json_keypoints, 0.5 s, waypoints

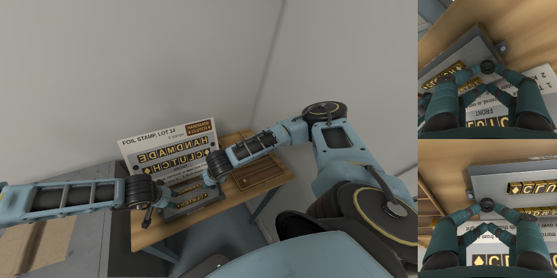R 382 -191 906, 29 -5 -96, 17 99 0, 19, tips 18 -18 129, 19 17 130, -19 6 126, -19 -5 126. L 398 0 906, 22 -19 -96, 64 77 0, 20, tips 18 18 131, 19 -18 131, -19 -8 127, -19 6 127. Base. Head -28 45. Camera 126 -40 1460, 62 -34 -71, -48 -88 0
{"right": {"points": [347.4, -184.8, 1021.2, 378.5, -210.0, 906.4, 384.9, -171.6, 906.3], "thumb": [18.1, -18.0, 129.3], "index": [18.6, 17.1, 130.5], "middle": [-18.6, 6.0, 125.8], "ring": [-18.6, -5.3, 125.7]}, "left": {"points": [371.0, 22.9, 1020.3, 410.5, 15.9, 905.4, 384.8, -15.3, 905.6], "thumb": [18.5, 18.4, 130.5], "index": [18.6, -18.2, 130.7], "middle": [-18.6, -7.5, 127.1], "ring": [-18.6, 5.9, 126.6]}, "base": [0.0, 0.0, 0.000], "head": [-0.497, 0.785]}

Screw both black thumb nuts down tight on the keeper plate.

{"right": {"points": [354.8, -173.3, 1020.9, 364.2, -209.1, 906.0, 384.7, -194.9, 906.0], "thumb": [19.0, -10.4, 127.8], "index": [18.6, 2.1, 125.3], "middle": [-18.6, 4.8, 126.1], "ring": [-18.6, -4.0, 126.1]}, "left": {"points": [383.4, 30.2, 1019.9, 399.1, -3.9, 905.2, 373.4, -5.8, 905.1], "thumb": [18.5, 14.1, 129.4], "index": [18.6, -12.9, 129.0], "middle": [-18.6, -14.0, 129.4], "ring": [-18.6, 12.5, 129.1]}}
